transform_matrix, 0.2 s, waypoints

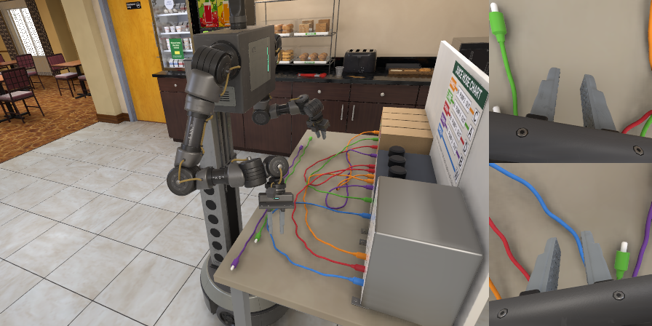R 320 -385 71, 15 -43 -89, -92 -40 4, 25. L 310 417 70, 16 42 -89, 94 -35 1, 25. Base. Camera 561 -1073 715, -39 79 -47, 91 41 -7
right matrix: 0.367 -0.918 0.152 0.320 -0.811 -0.395 -0.432 -0.385 0.456 0.035 -0.889 0.071; gripper: 0.025
left matrix: 0.309 0.937 0.163 0.310 0.836 -0.349 0.422 0.417 0.453 0.006 -0.892 0.070; gripper: 0.025
base: 0.000 0.000 0.000

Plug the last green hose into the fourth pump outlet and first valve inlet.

right matrix: 0.220 -0.971 0.095 0.286 -0.864 -0.239 -0.444 -0.378 0.454 0.016 -0.891 0.060
left matrix: 0.163 0.983 0.080 0.273 0.878 -0.181 0.443 0.456 0.451 -0.002 -0.893 0.060
